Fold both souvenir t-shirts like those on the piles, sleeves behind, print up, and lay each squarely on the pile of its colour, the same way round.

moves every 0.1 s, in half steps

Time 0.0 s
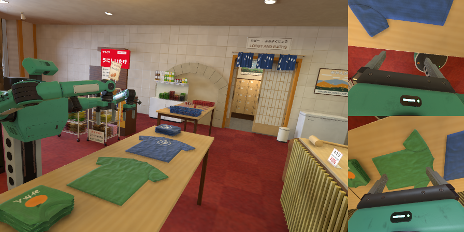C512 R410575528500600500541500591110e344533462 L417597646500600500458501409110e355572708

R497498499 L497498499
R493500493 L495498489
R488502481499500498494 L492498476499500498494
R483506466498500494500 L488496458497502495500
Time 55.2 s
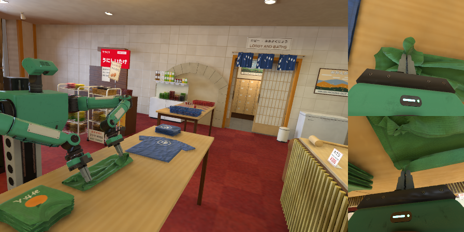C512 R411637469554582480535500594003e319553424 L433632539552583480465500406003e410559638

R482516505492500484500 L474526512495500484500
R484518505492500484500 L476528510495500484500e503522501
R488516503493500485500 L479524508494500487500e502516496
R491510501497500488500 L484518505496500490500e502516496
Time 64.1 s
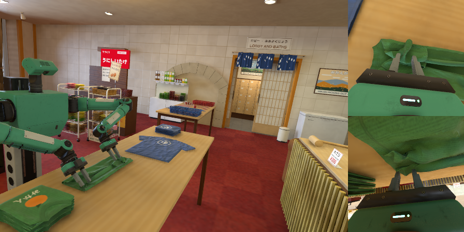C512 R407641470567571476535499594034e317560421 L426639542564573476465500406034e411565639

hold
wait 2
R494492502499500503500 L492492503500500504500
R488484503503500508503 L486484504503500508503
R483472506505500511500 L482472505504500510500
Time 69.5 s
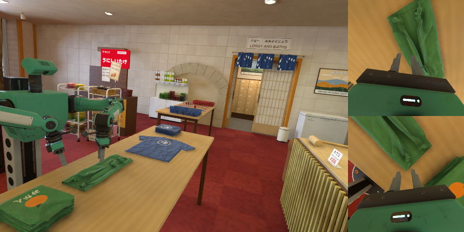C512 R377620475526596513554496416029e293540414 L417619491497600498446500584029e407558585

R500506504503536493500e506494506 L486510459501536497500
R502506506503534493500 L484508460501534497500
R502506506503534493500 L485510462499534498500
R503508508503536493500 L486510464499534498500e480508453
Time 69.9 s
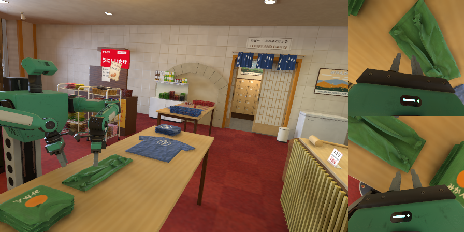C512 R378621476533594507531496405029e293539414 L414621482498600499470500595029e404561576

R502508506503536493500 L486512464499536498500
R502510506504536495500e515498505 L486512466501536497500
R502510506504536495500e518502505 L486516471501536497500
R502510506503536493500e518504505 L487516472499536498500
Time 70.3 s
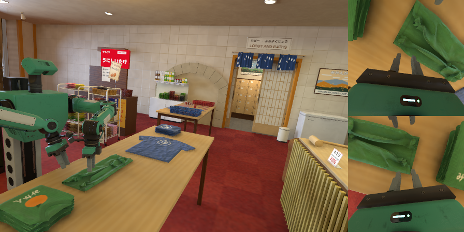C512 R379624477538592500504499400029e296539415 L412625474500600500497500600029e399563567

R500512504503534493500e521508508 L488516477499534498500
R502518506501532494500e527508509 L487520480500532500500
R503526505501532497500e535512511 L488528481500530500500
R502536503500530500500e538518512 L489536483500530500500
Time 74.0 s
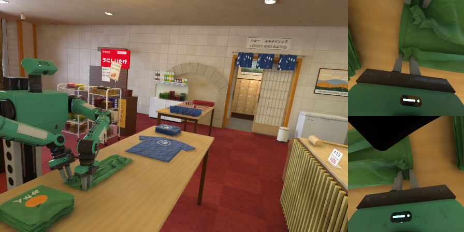C512 R381645478539591486465500406019e313551420 L410646469500600500535500594019e394577559

R502504506501500502492 L502504506500500500491
R500504507
R500504507500500500496 L503502508500500500497
L501504509
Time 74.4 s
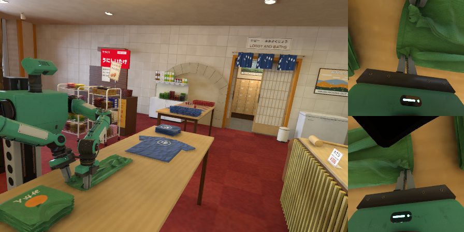C512 R381645479539591486465501406006e313551420 L410646470500600500535500594005e395577560

R502502506498500501495 L501504509499500498495
R501504509 L504502510e503496505
R501504509 L504504510
hold
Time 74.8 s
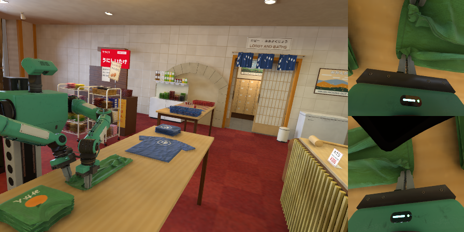C512 R381645481539591485465500406004e315551421 L410646471500600500535500594003e396576561

R499504503501500502500
hold
hold
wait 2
R502494506 L500494507
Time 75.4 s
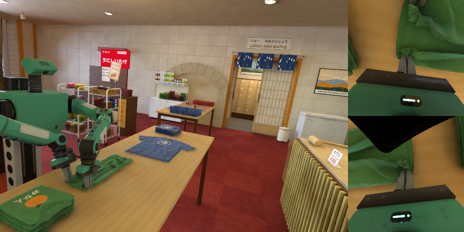C512 R381645481538591486465500406004e314551421 L410646471500600500535500594003e396576561

R501482509e504486507 L501482509
R504468514e502474506 L503466512
R505456518e504472510 L505452516
R506444525e506468513 L508442524
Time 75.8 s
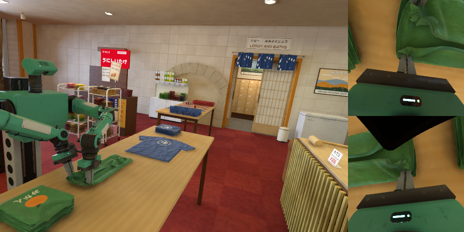C512 R382638483538591486465500406004e315546423 L412639473500600500535500594003e398572564

R509438532e510468515 L511438529
R513436539e514464522 L514438536
R515438543e520464528 L515438543
R515442547e522466531 L517442549
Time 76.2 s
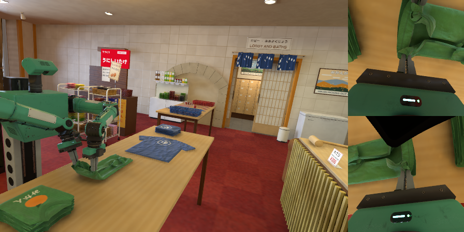C512 R385625492538591486465500406004e318538427 L415626481501600500535500594003e402564571

R519446552 L519446552
R521454555 L519454557
R522458557 L520458558499500503500
R521464560497502499500 L522464562498500504500e520484561
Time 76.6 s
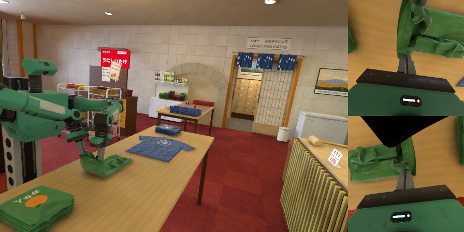C512 R390615503538591486465500406004e324532436 L419616493499600499535501594003e407559583

R523468566496502500500 L524466565e517480565
R525474569 L525474569497500499500
R525480569497502499500 L525482569496500500500
R523490566496502500500e547492567 L525492567497500502500
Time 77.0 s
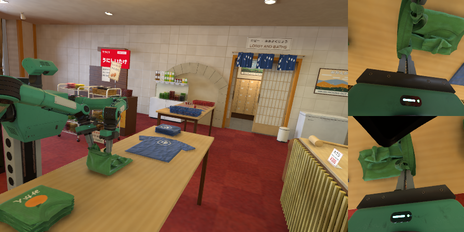C512 R395610518537591483463497407004e333529448 L424611507499600496535504593003e410556599

R523500566494502502500e546496570 L524500565495500503500
R523508566494502502500e548506572 L523506566495500503500
R523512566497502502500e544512569 L523510566495498503500
R519512557497502502500 L519514557497498502500
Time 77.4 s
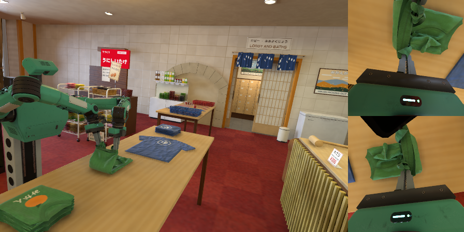C512 R400612532535591479462493408004e343529464 L430613521497600492534508593003e412558614

R514514545496502500500 L515516547496500500500
R511512533 L511512533
R508510524 L508508524498500501500
R502504511500500500500 L502504511
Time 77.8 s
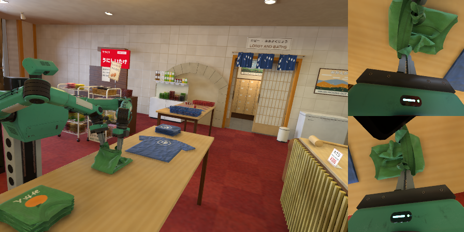C512 R403615539535591477461491408004e348531473 L432616528496599490535510593003e413561623

hold
hold
hold
hold
R496498498 L496498498e500496496
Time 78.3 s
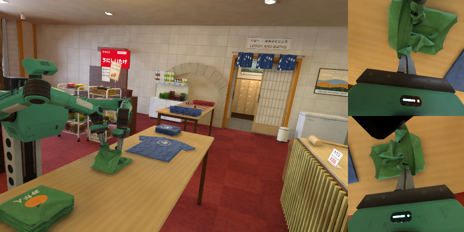C512 R403615539535591477462491408004e348531473 L432616528496599490535510593003e413561623

L495498496
hold
hold
L499498498
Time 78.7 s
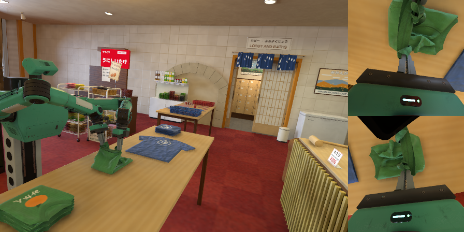C512 R403615539535591477462491408004e348531473 L432616528496599490535510593003e413561623

hold
R499502503498502501500 L499500503497500499500
R502506511 L501504513496500500500
R508512524496502500500 L507512526492500503500
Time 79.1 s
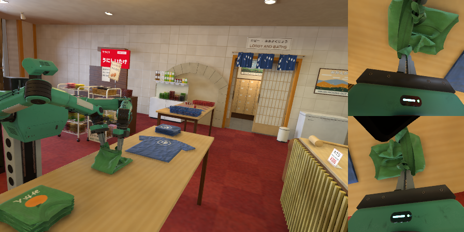C512 R403616540534591476461490408003e349532475 L432617529496599489535512593003e412561625

R512520535496502500500 L514520536489500505500
R515528543496502500500 L515528543485500507500
R515532543494502502500 L515530543485500507500
R514532541494502502500 L514532541486500504500e491526553
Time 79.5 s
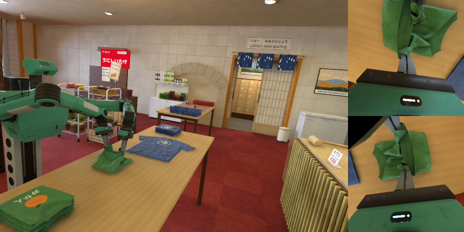C512 R407622548532590472460486410003e354536486 L436623538492598479534522591003e411568637

R512534537496502500500 L514532536486500504500
R511536533496502500500 L510536534489500505500
R511538533494502502500 L511538533489500505500
R510540531494502502500e517550546 L510540531490500504500
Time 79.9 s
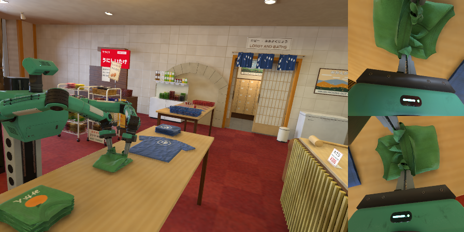C512 R410630556531589467458482411003e357543497 L439631546489595471533531589003e409573646

R509542532496502500500e519570533 L510542531490500504500
R507538526496502500500e516576521 L508538524492500503500
R503528517497502502500e511560517 L503528517494498502500
R501516509498502501500e506534513 L501516509496498500500
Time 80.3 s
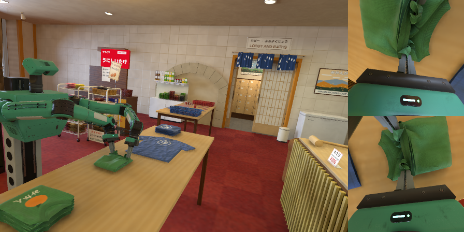C512 R412639562529589464457478412003e360557502 L441639551487593465532537587003e407578652

R499504503
hold
hold
hold
hold
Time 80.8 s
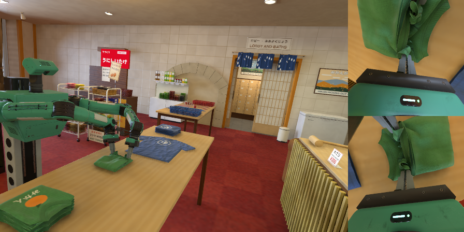C512 R412639562529589464457478413003e361558503 L441640552487592464532538587003e406579653

R497498499 L497498499
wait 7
R499498503500500500510 L499498503500500500510
R500498507500500500525 L500498507500502500525
R502498511 L503498512
R504496514500500500503 L504496514500500500504
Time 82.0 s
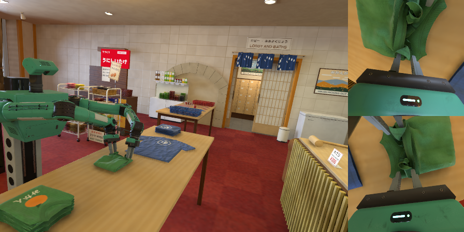C512 R413639564529589464457478412028e361558504 L442640553487592464533538586028e406579654

R502488515503498498500 L504488514504498500500
R500480512505498497504 L501480513510500496503
R499468506510496496500 L501470509515500493500
R498462504511496495500 L502462506519500493500
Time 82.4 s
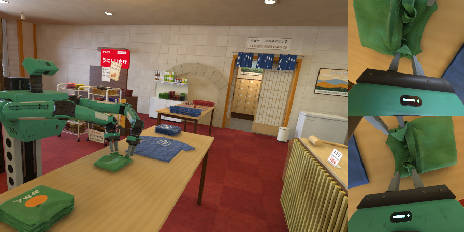C512 R413636567530590468458482411034e360557504 L443637556489595470533532589034e406576654

R497460499510496496500 L497460499519500493500e512464474
R493462493508496497504 L496460493517500494505
R490462485510496496500 L493460485517500494500
R491462478510496496500 L492462479515500493500
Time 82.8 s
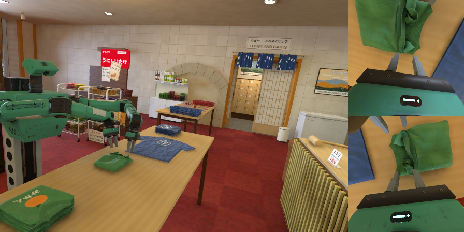C512 R413628565534591475461490409038e359552497 L443629555493598483534518592039e408569648

R491468478508496497500 L491470475513500494500
R491476482 L492478479510500496500
R494486490502498499500 L493486488
L496494498502500499500
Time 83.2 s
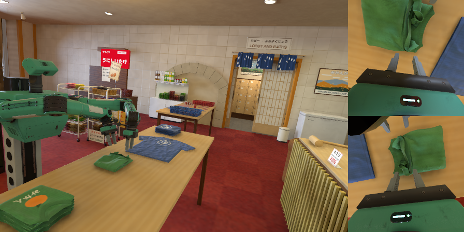C512 R411623561536591479463494408038e358549490 L441624551496599490535511593039e410566643

hold
hold
R498502485499500498495 L488502489500500500495
R500506469498500497483 L479506478498500501482
